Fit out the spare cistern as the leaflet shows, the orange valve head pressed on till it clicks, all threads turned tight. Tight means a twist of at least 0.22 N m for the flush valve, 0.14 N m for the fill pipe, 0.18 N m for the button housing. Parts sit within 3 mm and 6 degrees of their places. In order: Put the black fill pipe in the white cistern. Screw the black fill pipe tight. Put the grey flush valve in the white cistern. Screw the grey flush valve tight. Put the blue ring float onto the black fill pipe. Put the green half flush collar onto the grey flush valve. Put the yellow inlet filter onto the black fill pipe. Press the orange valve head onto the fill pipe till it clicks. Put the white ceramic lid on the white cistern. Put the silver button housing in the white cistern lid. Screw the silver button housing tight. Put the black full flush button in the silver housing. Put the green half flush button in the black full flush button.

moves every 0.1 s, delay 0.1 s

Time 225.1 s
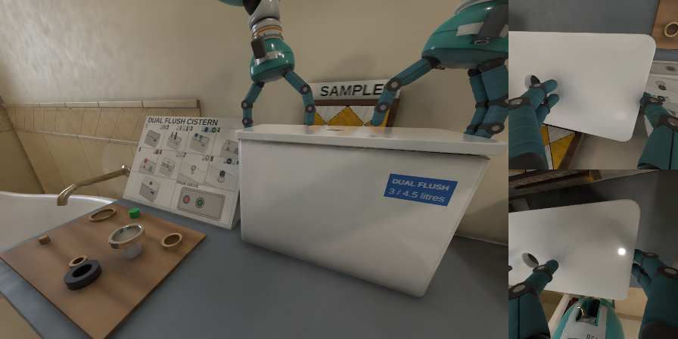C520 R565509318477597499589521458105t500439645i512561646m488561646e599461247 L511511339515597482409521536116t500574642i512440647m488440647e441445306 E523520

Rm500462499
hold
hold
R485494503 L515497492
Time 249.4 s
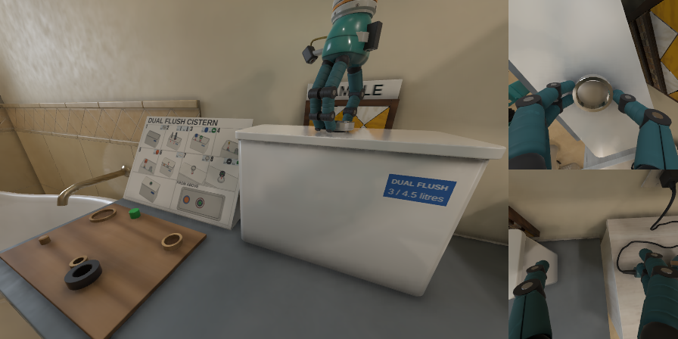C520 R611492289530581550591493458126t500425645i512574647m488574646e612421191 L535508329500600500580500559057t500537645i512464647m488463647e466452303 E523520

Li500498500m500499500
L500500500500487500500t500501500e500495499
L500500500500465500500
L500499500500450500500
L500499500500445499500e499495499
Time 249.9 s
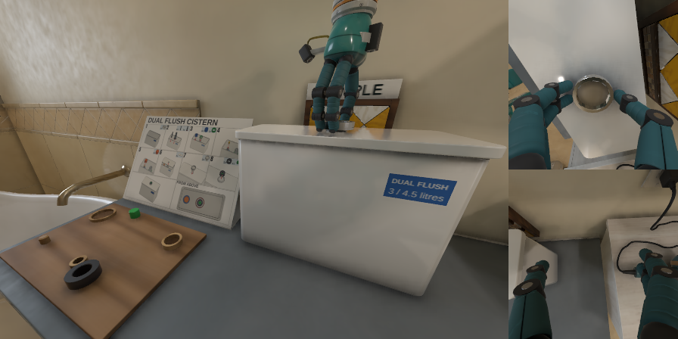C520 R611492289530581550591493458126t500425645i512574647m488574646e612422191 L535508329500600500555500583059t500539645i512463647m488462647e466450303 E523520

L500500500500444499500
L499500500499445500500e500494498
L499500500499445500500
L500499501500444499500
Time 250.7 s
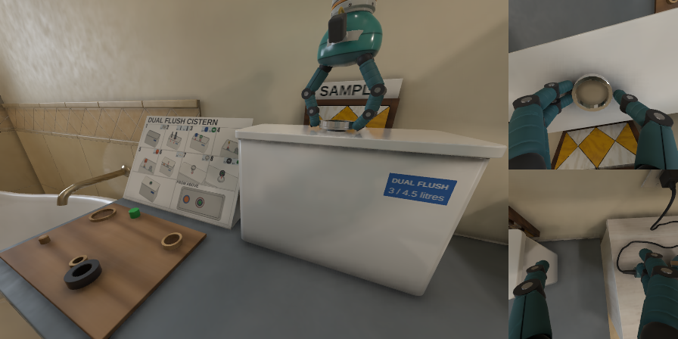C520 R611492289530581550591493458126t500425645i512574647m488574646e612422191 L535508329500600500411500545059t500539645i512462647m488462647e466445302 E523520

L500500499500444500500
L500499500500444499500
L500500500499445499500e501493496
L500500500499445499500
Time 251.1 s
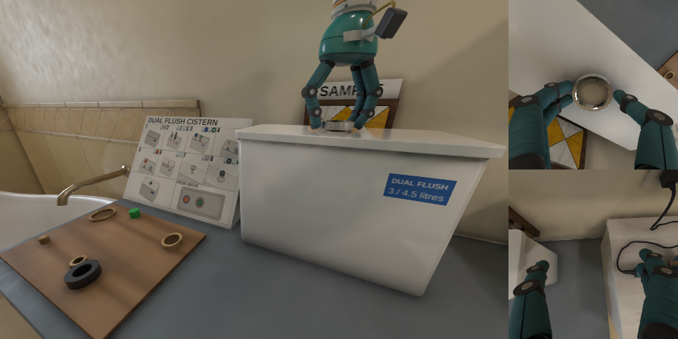C520 R611492289530581550591493458126t500425645i512574647m488574646e612421191 L535508329500600500407500462059t500539645i512462647m488462647e466442300 E523520

L501499499500445499500
L500501499499445500500e503492496
L501499500499444500500
L501499500499444499500
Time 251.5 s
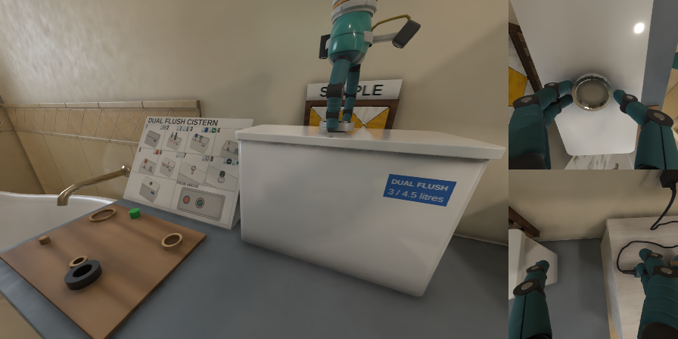C520 R611492289530581550591493458126t500425645i512574647m488574646e612422191 L535508329500600500466500406059t500539645i512462647m488462647e468439299 E523520

L500499500500445499500e503492495
L500500500500445500500
L501499500499445499500e505492494
L500501501499445499500
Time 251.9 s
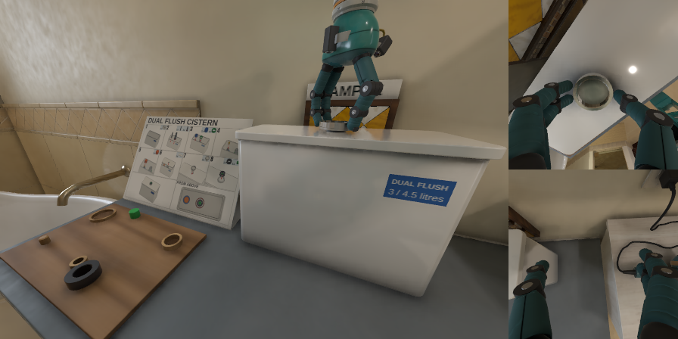C520 R611492289530581550591493458126t500425645i512574647m488574646e612422191 L535508329500600500548500412059t500539645i512462647m488462647e469436296 E523520

L500500501500444500500
L500500500500444500500e506491493
L501499500500452499500
L500499500500466499500
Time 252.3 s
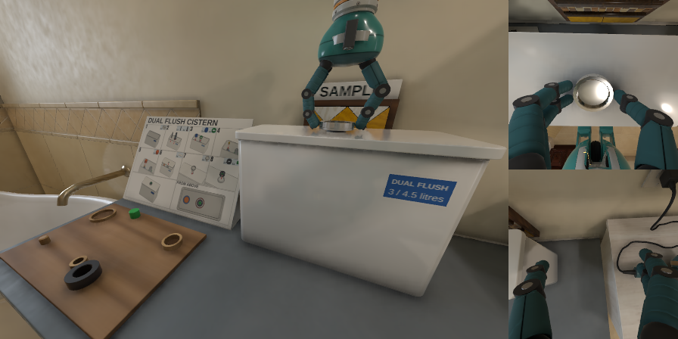C520 R611492289530581550591493458126t500425645i512574647m488574646e612422191 L535508329500600500597501477059t500539645i512462647m488462647e471433294 E523520

L500499500500479499500t500495500i500505500m500505500
L500500500499489500500
Lt500495500i500505500m500505500
L500501501500499500500t500495499m500504499
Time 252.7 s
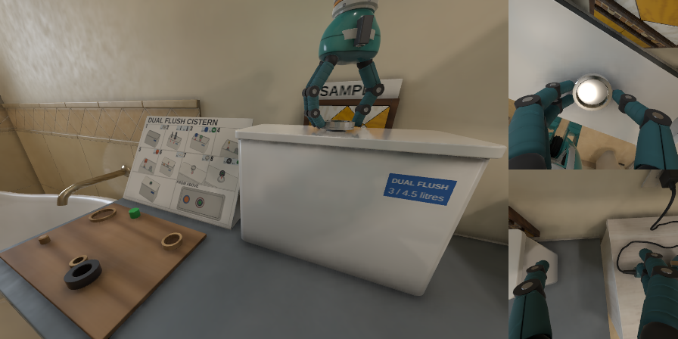C520 R611492289530581550591493458126t500425645i512574647m488574646e612422191 L535507329500600500600500505053t500536646i512465647m488465647e472432293 E523520

Lt500484496i500512497m500512497
Lt500474492i500520495m500520495
L500500500t500474492i500520495m500520495
L500500500500513500500t500475493i500519496
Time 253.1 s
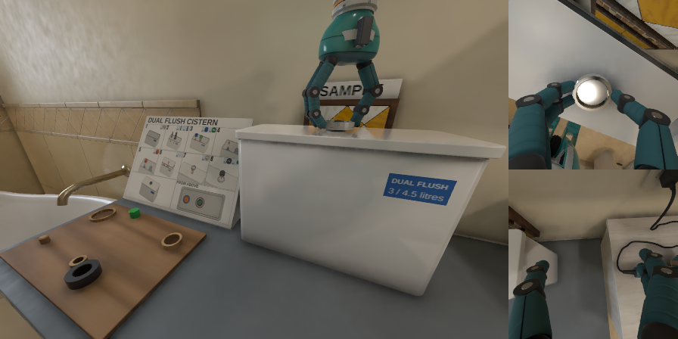C520 R611492289530581550591493458126t500425645i512574647m488574646e612422191 L536507329500600500600500506049t500533645i512467646m488467646e471432293 E523520

L500500500500535501500t500477494i500518496m500518496e498503502
L499500500501550501500t500479495i500517497m500517497
L499500500501555500500t500480495i500516497m500516497
L499500500500556500500i500515497e495507505
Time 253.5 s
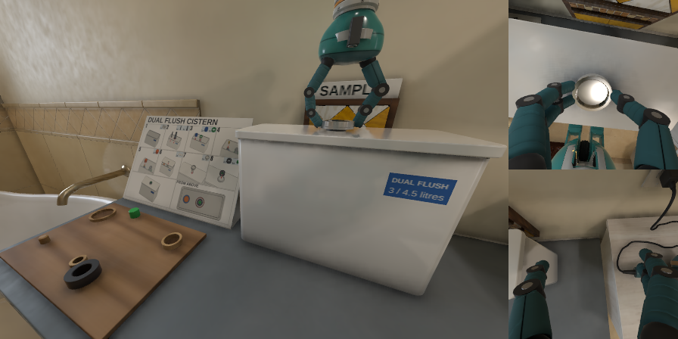C520 R611492289530581550591493458126t500425645i512574647m488574646e612422191 L535507329500600500588500452049t500533645i512467646m488467646e469434296 E523520

L499501500501556501500t500481495m500515497
L499501500501555501500i500514497m500514497
L499501500501555501500t500482496e497508506
L499500500501556501500
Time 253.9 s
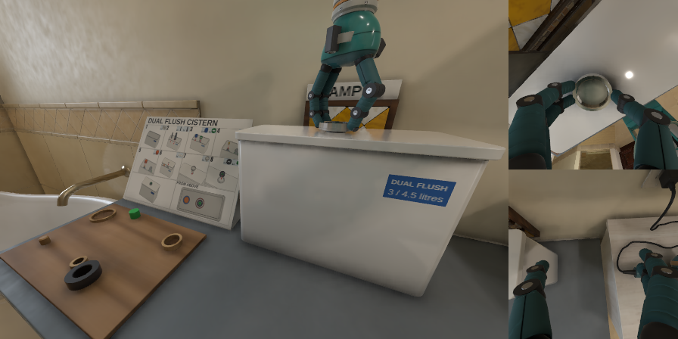C520 R611493289530581550591493458126t500425645i512574647m488574646e612422191 L535508329500600500522500402049t500534645i512467646m488467646e468438298 E523520

L499500500501556501500e497506504
L499501501501555500500t500483496
L499501501501555500500i500513497m500513497
L499501501501555501500e499506503
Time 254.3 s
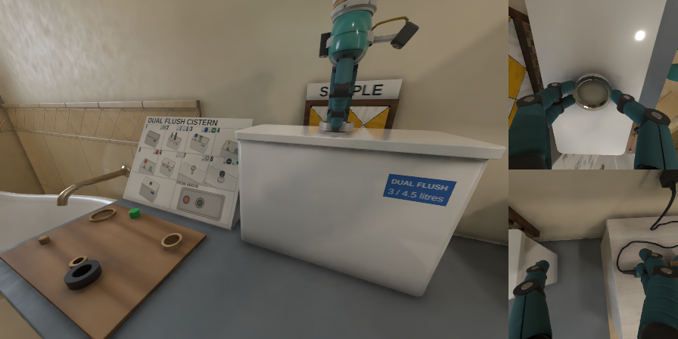C520 R611492289530581550591493458126t500425645i512574647m488574646e612422191 L535508329500600500441500419050t500534645i512467646m488467646e466442300 E523520

L500501501501556501500
L500501501501556500500e498505503
L500501501501555500500
L500501501501555500500
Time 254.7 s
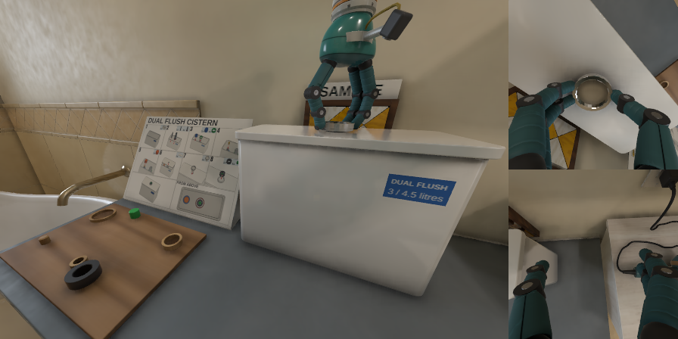C520 R611492289530581550591493458126t500425645i512574647m488574646e612422191 L535508329500600500400500491050t500534645i512467646m488467646e466444301 E523520

L500501501501556500500e498505503
L500501501501556500500
L500501500500556500500
L500501500500555501500e500505501
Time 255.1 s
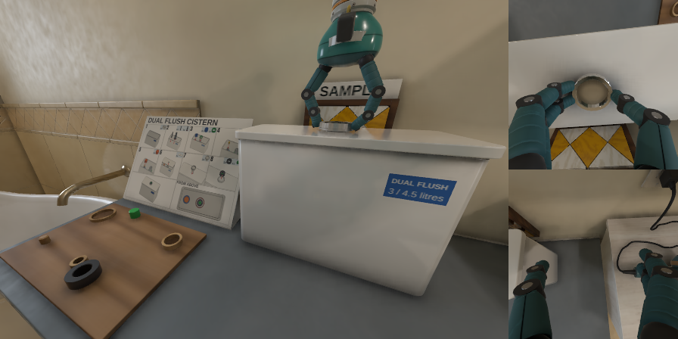C520 R611492289530581550591493458126t500425645i512574647m488574646e612422191 L535508329500600500427500569050t500533645i512467646m488467646e465447302 E523520

L500501500501555501500
L500501500501556500500
L500501500500556500500t500482495i500514497m500515497e500504502
L500501500500555501500
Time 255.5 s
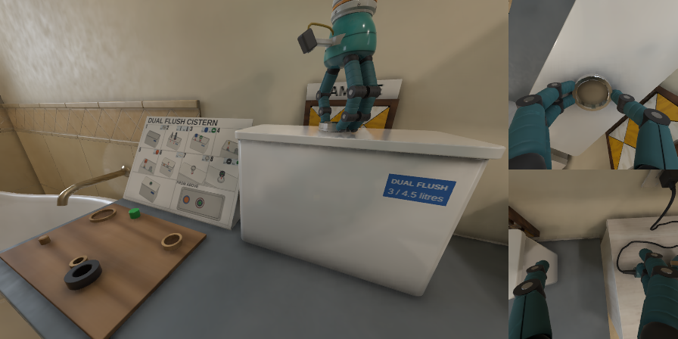C520 R611492289530581550591493458126t500425645i512574647m488574646e612422191 L535508329500600500503500600050t500534645i512467646m488467646e465449303 E523520

L501501499501555501500
L500501499500548500500e499503501
L500501500500535500500
L500501500500522500500t500490498i500507499m500507499
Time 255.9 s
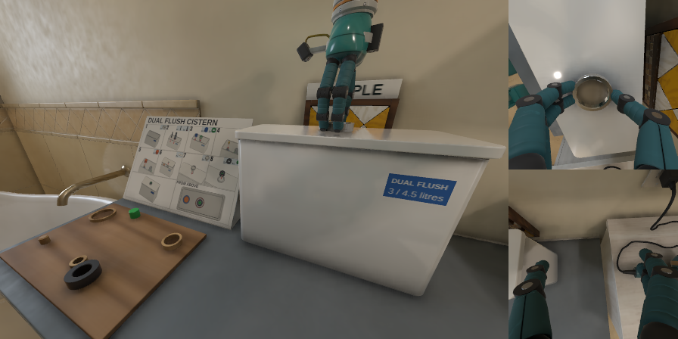C520 R611492289530581550591493458126t500425645i512574647m488574646e612421191 L535508329500600500570500571050t500534645i512467646m488467646e466451303 E523520

L500501500500511500500t500499500i500500501m500499500
L500501500500504500500t500501500i500498500m500498500
Lt500502500i500497500m500497500
L500501500500500500500t500503500i500497500m500497500
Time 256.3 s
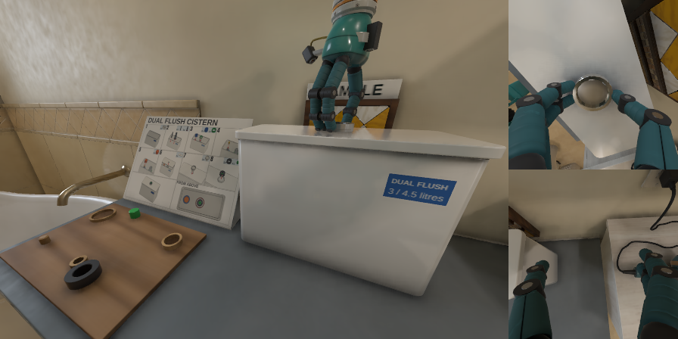C520 R611492289530581550591493458126t500425645i512574647m488574646e612422191 L535508329500600500581500559053t500536645i512465646m488465646e466451303 E523520

L500500500
hold
L500499500500488500500
L500499500500466500500i500499500m500499500
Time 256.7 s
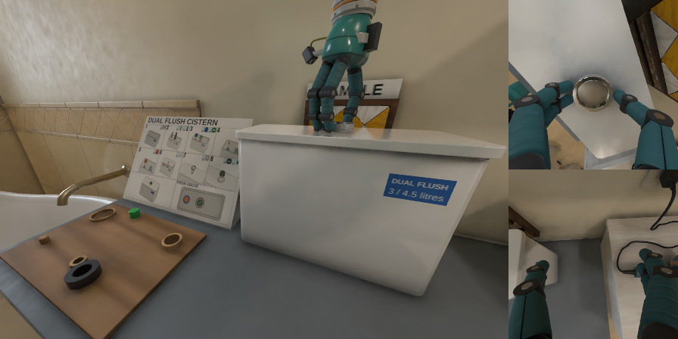C520 R611492289530581550591493458126t500425645i512574647m488574646e612421191 L535508329500600500576500565058t500538645i512463647m488463646e466451303 E523520

L500500500500451499500t500501500e500494499
L500500500500446499500
L499499500499446500500
L499500500499446500500e501495498
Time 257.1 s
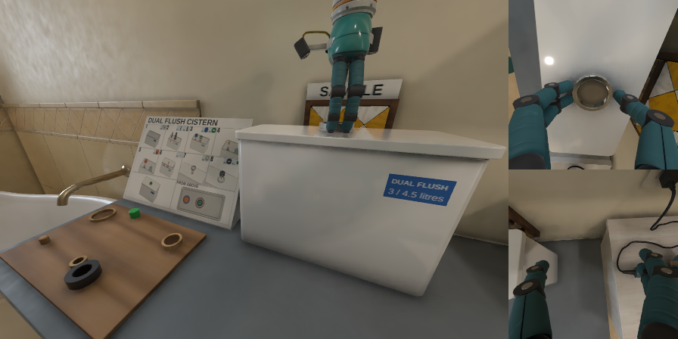C520 R611492289530581550591493458126t500425645i512574647m488574646e612422191 L535508329500600500508500600059t500539645i512463646m488462646e466449303 E523520

L500500500499446499500
L500499500500446499500
L499501500499446500500e501494498
L500500500499445500500
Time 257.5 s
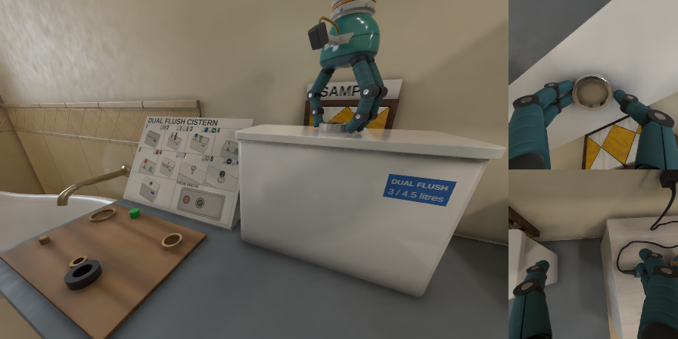C520 R611492289530581550591493458126t500425645i512574647m488574646e612422191 L535508329500600500432500574059t500539645i512463646m488462646e466447302 E523520

L500499500500445499500
L500500499500446499500e500493498
L500500499499446499500
L500499500499446499500
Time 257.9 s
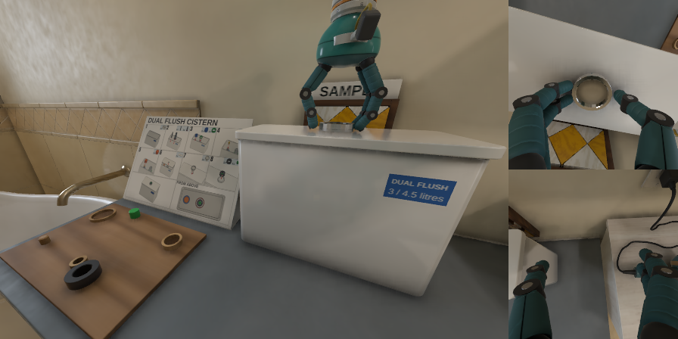C520 R611492289530581550591493458126t500425645i512574647m488574646e612421191 L535508329500600500400500500059t500539645i512463646m488462646e466444301 E523520

L500500500499446500500e502493497
L500500500499446500500
L501500500499446499500e502492496
L501499500500446499500
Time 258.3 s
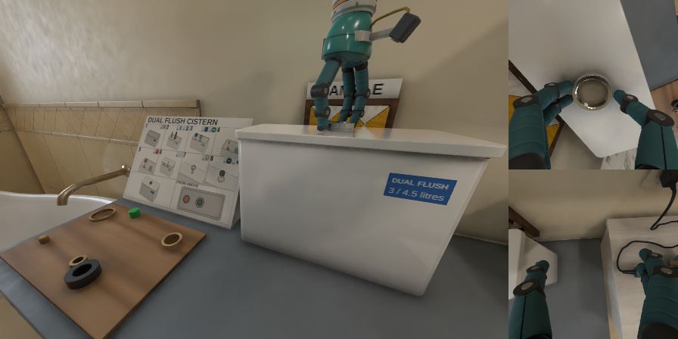C520 R611492289530581550591493458126t500425645i512574647m488574646e612421191 L535508329500600500432500426059t500539645i512463646m488462646e467441300 E523520

L500499499500446500500
L500501500499446500500e503494496
L501499500499453499500
L500499500500466499500
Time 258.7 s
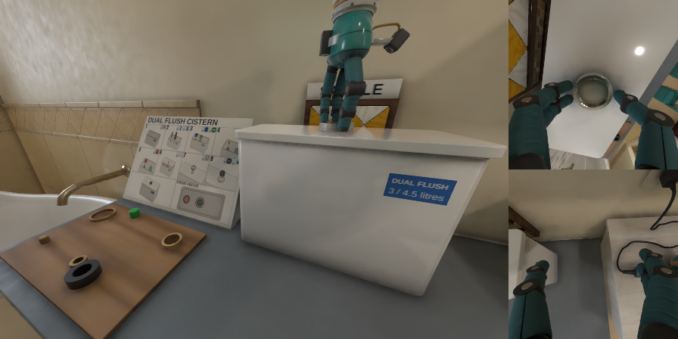C520 R611492289530581550591493458126t500425645i512574647m488574646e612421191 L535508329500600500504500400059t500539645i512463646m488462646e468438298 E523520

L500500500500479500500t500495500i500505500m500505500
L500500500500489500500
L500500500500496500500i500505500m500505500
Lt500499500i500501500m500501500
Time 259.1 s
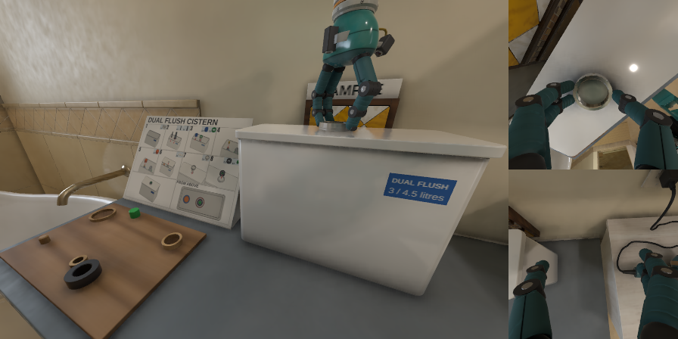C520 R611492289530581550591493458126t500425645i512574647m488574646e612421191 L535508329500600500525500403053t500536645i512466647m488466646e468437298 E523520

Lt500488498i500509499m500509499
L500500500t500475493i500518496m500518496
Lt500468489i500524493m500524494
L500500500500513500500t500472491i500521494m500521495
L499500500500535500500t500473492i500521495e499503502
L499500500501551501500t500476493i500520495m500519495
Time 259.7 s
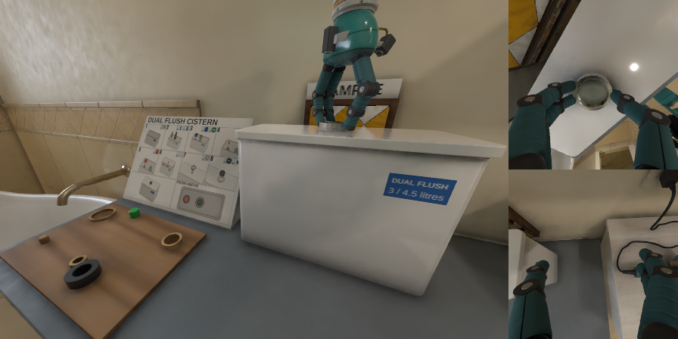C520 R611492289530581550591493458126t500425645i512574647m488574646e612421191 L535508329500600500510500400049t500533645i512467646m488468646e468438298 E523520

L499500500501555501500t500477494i500518496m500518496
L499500501500556501500t500478494m500517496e498507504
L500500501500556500500t500479495i500517497m500516497
L500500500501556500500
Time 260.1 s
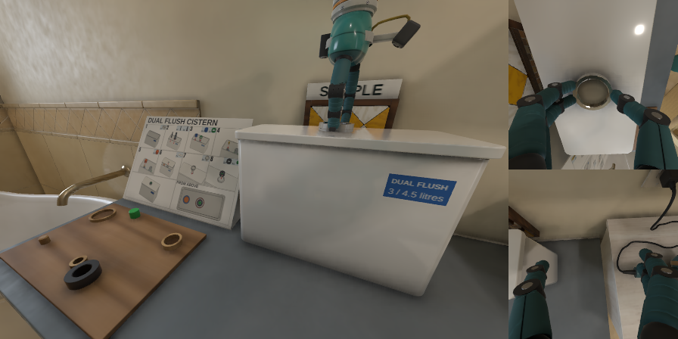C520 R611492289530581550591493458126t500425645i512574647m488574646e612422191 L535508329500600500432500426049t500534645i512467646m488468646e466442300 E523520

L499500500501557501500t500480495i500516497e498506502
L500501501500557501500
L500501501500556501500t500481495m500516496e499505501
L500501500501556500500
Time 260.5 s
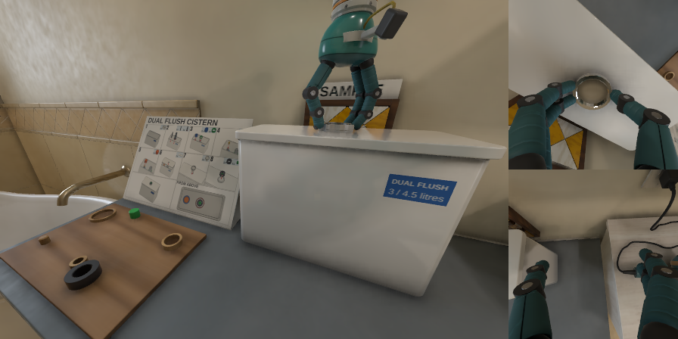C520 R611492289530581550591493458126t500425645i512574647m488574646e612422191 L535508329500600500400500503049t500533645i512467647m488467647e466445301 E523520

L500501500501556500500
L500501500501556501500t500482496i500516497m500515497e500506502
L500501500501556501500
L500501500501556501500i500515497e501505501
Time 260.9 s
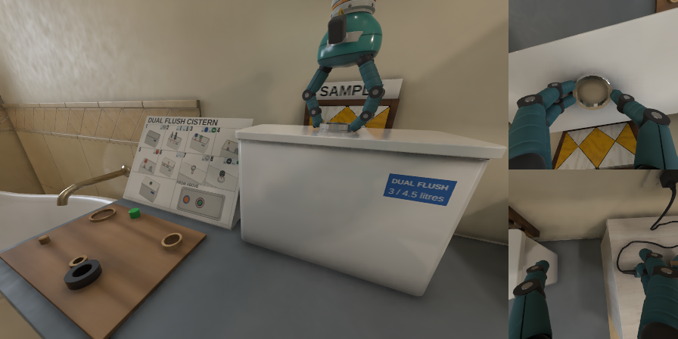C520 R611492289530581550591493458126t500425645i512574647m488574646e612421191 L535508329500600500437500577050t500534645i512467647m488467647e465448302 E523520

L500501500501557501500m500514497
L500501500501552501500
L500501500500542501500e500502501
L500501500500532500500
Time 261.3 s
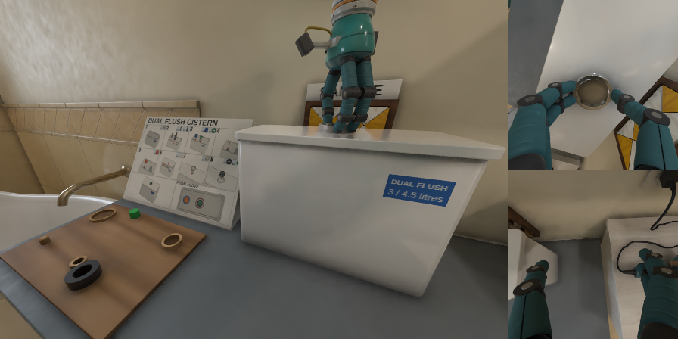C520 R611493289530581550591493458126t500425645i512574647m488574646e612422191 L535508329500600500511500599049t500534645i512467647m488468646e466450303 E523520

L500501500501523500500
L500501500501514500500
L500501500501507500500
hold
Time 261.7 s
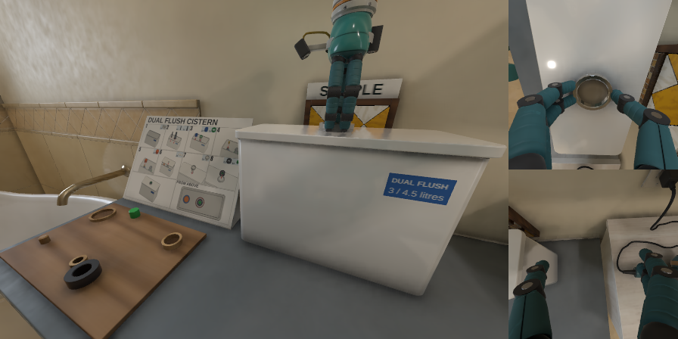C520 R611492289530581550591493458126t500425645i512574647m488574646e612421191 L535508329500600500539500592049t500534645i512467647m488468646e466450303 E523520

hold
L499501500500501500500t500491498i500507499m500507499
Lt500501500i500501500m500500501
Lt500501500i500498500m500498500
Lt500502500i500497500m500497500
L500500501t500503500i500496500m500496500
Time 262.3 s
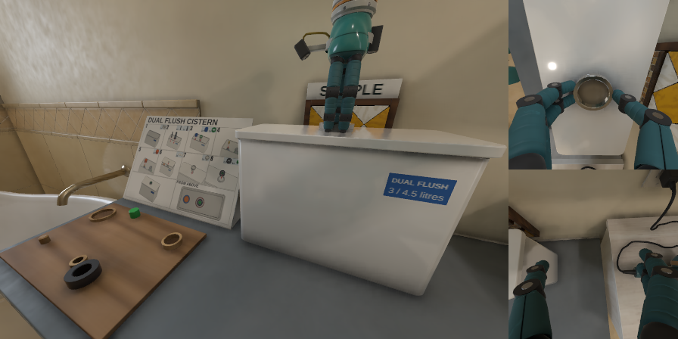C520 R611492289530581550591493458126t500425645i512574647m488574646e612421191 L535508329500600500540500592054t500536645i512466647m488465647e465450303 E523520

Lm500497500
Li500497500
hold
L500493499
L500482499
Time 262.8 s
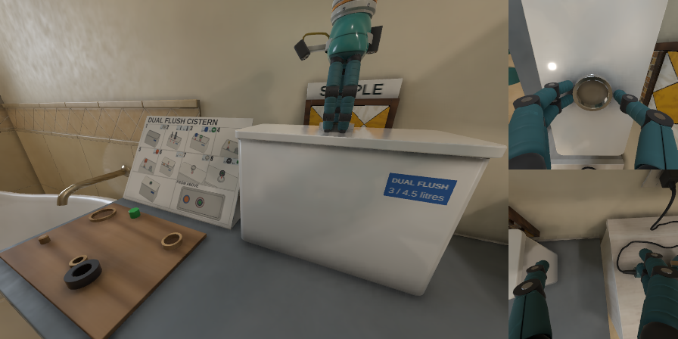C520 R611492289530581550591493458126t500425645i512574647m488574646e612422191 L535508329500600500541500591059t500539645i512462647m488463647e465449303 E523520

L489475497500499500500t500497500i500502500m500502500
L469478493t500489499i500508499m500508499e466482505
L452485490500499500500t500497500i500502500m500502500e447484508
L442494488t500489498i500509499m500509499e438490507
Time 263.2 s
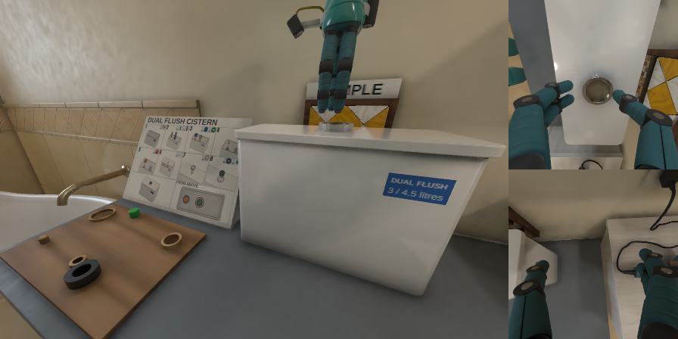C520 R611492289530581550591493458126t500425645i512574647m488574646e612421191 L526498327500600501540499592049t500533645i512466646m488467646e452443305 E523520

L439501487499499500500t500503500i500499500m500499500e436495503
L439504486m500498500e437499499
L439509486499499501500t500506501e438501494
L439516486499498501500e441505490
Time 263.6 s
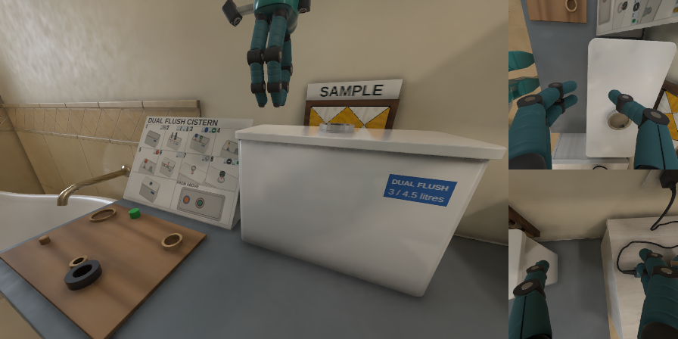C520 R611492289530581550591493458126t500425645i512574647m488574646e612422191 L500499321501600501539499592050t500534645i512467646m488467646e424442304 E523520

L441519487e443507486
L444525488e446509483
L446532488499499501500e451512481
L449534489e454510477
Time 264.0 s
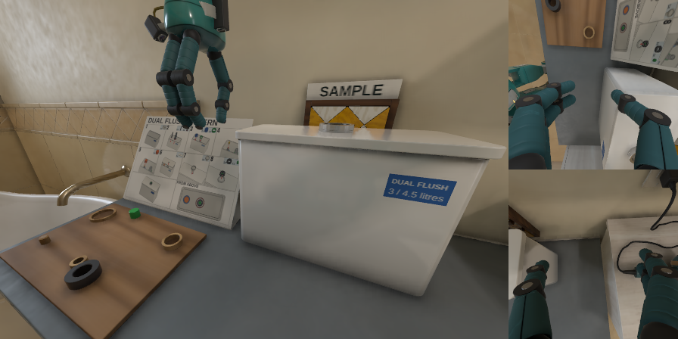C520 R611492289530581550591493458126t500425645i512574647m488574646e612422191 L474508315500600501537499593052t500535645i512466646m488466646e399445296 E523520

L451536490499499500500
L452539490499499500500
L452541490500499500500
L453540490
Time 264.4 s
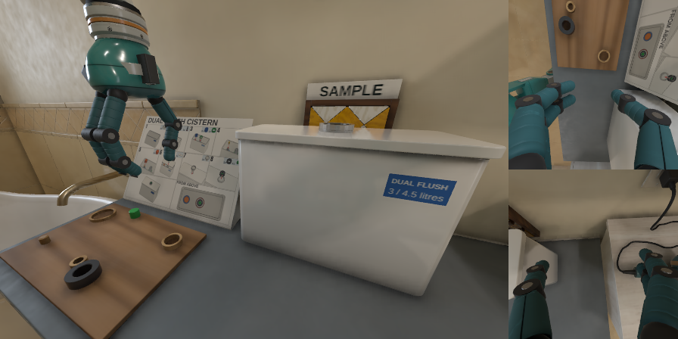C520 R611492289530581550591493458126t500425645i512574647m488574646e612422191 L453525309500600500535500594052t500535645i512466646m488466646e382450284 E523520

L453540490500499501500
L452540490
L457541490500499500500
L464542492
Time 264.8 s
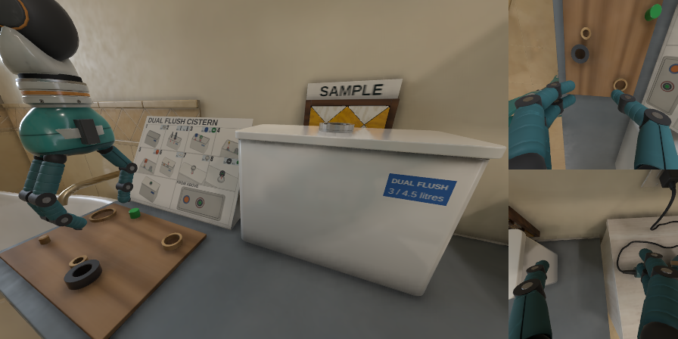C520 R611492289530581550591493458126t500425645i512574647m488574646e612421191 L432542304500600500534500594052t500535645i512466646m488466646e372452272 E523520

L475538495500499500500
L488528498
L497517500
L499508500
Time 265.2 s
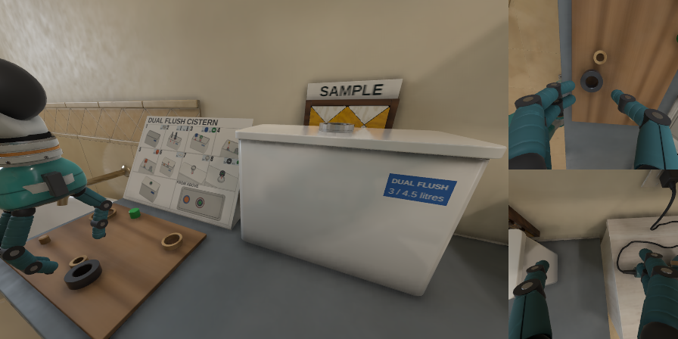C520 R611492289530581550591493458126t500425645i512574647m488574646e612421191 L423557302500600499533500594052t500535645i512466646m488466646e371455272 E523520

L500503500
hold
hold
hold
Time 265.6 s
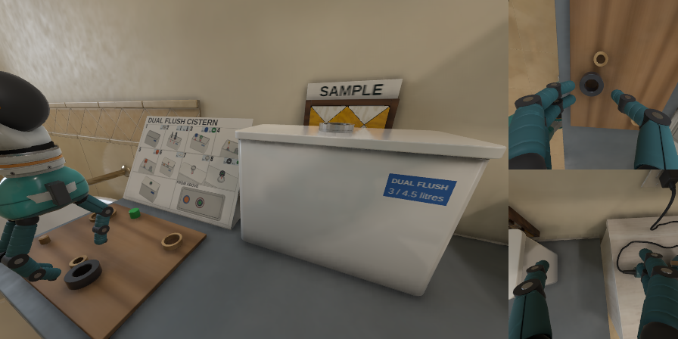C520 R611492289530581550591493458126t500425645i512574647m488574646e612421191 L423558302500600500533500594052t500535645i512466646m488466646e371455272 E523520

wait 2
L500510499
L500520498501500500500
L499522498t500496500i500503500m500503500
L499518499t500499500i500500501m500500501
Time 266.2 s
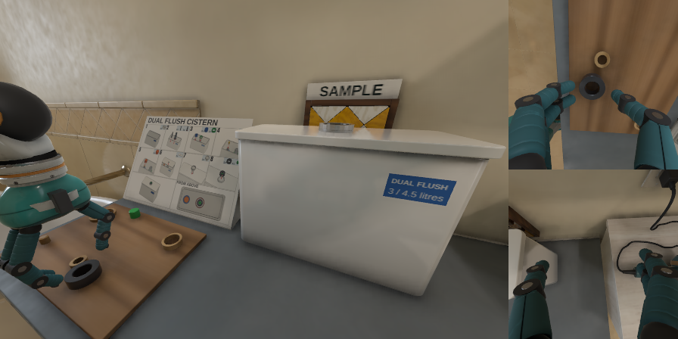C520 R611492289530581550591493458126t500425645i512574647m488574646e612421191 L423564301500600500533500594052t500535645i512466646m488466646e372458275 E523520

L500511499t500495499i500504500m500504500
Lt500501500i500500501m500500501
Lm500500499
Lt500497501i500504500m500504500
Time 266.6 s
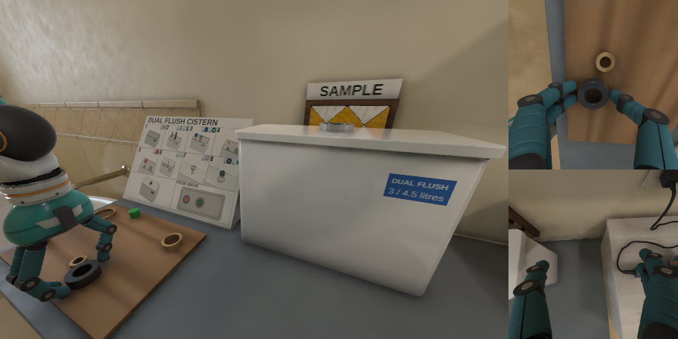C520 R611492289530581550591493458126t500425645i512574647m488574646e612421191 L423568301500600500533499594048t500533645i512467647m488468647e373459276 E523520

Li500506500m500505500
Lt500495500
Lt500495500i500505500m500505500
Lt500489497i500508498m500508498
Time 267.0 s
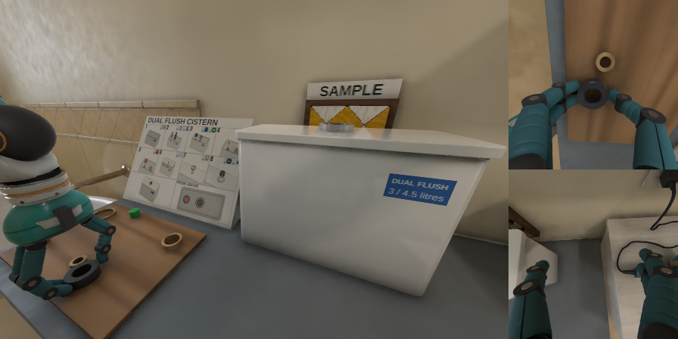C520 R611492289530581550591493458126t500425645i512574647m488574646e612421191 L423568301500600500533500594040t500529646i512473647m488472647e373459276 E523520

Lt500478492i500516495m500517495
Lt500473489i500520493m500521493
Lt500477491i500518494m500518494
Lt500478492m500519494
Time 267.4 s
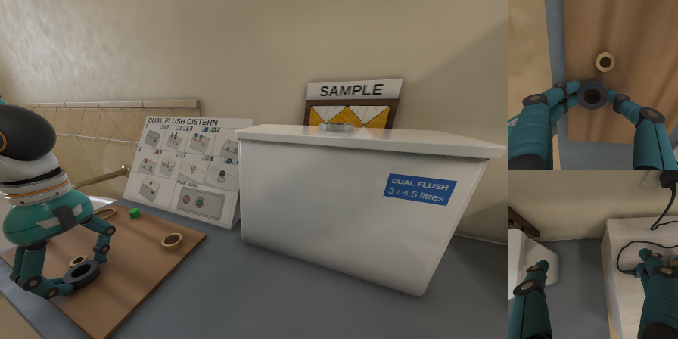C520 R611492289530581550591493458126t500425645i512574647m488574646e612421191 L423568301500600500533499594036t500527645i512474646m488473646e373459276 E523520

Lt500479493m500518495
Li500517495
L500498500t500480493
L500487500500497500500i500516495m500517495
L502474501500493500500
L511461503500488500500t500481494
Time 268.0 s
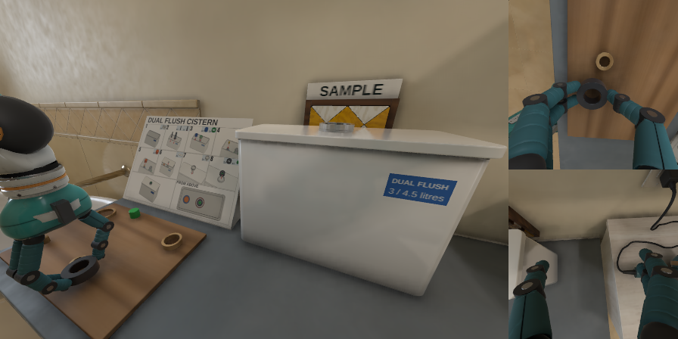C520 R611492289530581550591493458126t500425645i512574647m488574646e612421191 L423562301500600501528499596036t500527645i512474646m488473646e371457274 E523520

L521453506500484500500
L534453509499482500500
L544457512499482500500e517494523
L548458513499482500500
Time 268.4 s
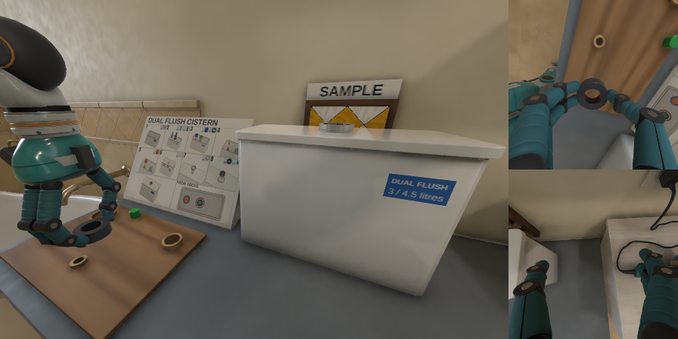C520 R611492289530581550591493458126t500425645i512574647m488574646e612421191 L437542306500600501503499600036t500527645i512474646m488473646e375453277 E523520

L548458513499482500500
L547459513499482500500
L547459514500482500500
L547459513500482500500e538488526
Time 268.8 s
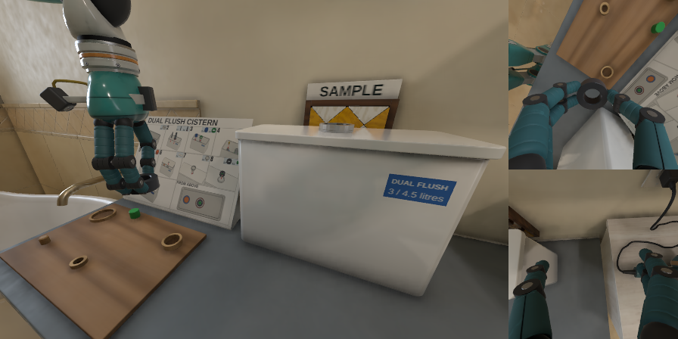C520 R611492289530581550590493458126t500425645i512574647m488574646e612421191 L458524312499600500475499597036t500527645i512474646m488473646e388450290 E523520

L548459513500482499500e540486523
L548460514500482499500e543485520
L549462514500482500500
L552468515500482500500
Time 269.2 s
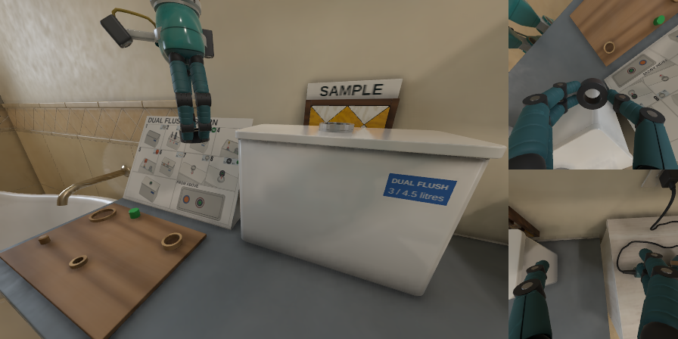C520 R611492289530581550591493458126t500425645i512574647m488574646e612421191 L479506319499600500449499586036t500527645i512474646m488473646e407444299 E523520

L556476516500481500500
L559484517500481500500
L561491517501482499500e562496507
L561497518501482499500e564498502
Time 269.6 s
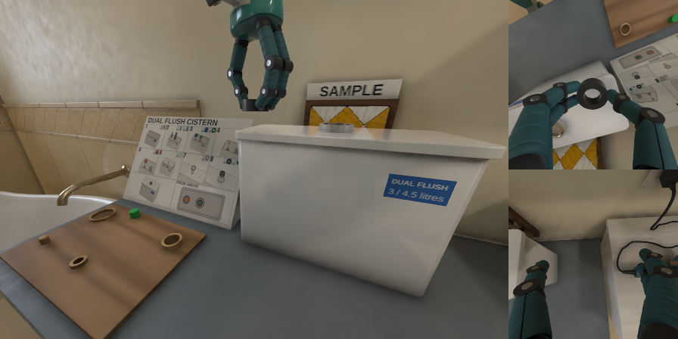C520 R611492289530581550590493458126t500425645i512574647m488574646e612421191 L505498326499600500427499568036t500527645i512474646m488473646e434441305 E523520

L560499518501482499500
L557500518501483499500
L553500517501485500500
L543500514501488500500
